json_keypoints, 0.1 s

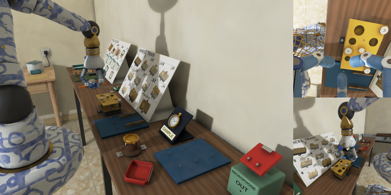R 350 288 996, 0 0 -100, 94 -34 0, 29, tips 0 -23 133, 20 11 133, -19 11 132. Base. Camera 189 -604 1303, 39 84 -38, 90 -43 -1
{"arm": {"points": [349.9, 288.6, 1116.4, 326.4, 296.5, 996.4, 372.7, 279.8, 996.3], "thumb": [0.0, -22.7, 132.5], "index": [20.1, 11.0, 132.5], "middle": [-19.3, 11.2, 132.3]}, "base": [0.0, 0.0, 0.000]}

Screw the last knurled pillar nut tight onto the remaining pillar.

{"arm": {"points": [341.9, 288.1, 1125.0, 317.0, 288.4, 1005.1, 366.4, 286.8, 1005.0], "thumb": [0.0, -22.3, 132.0], "index": [20.6, 10.7, 132.9], "middle": [-19.5, 11.3, 132.4]}, "base": [0.0, 0.1, 0.000]}
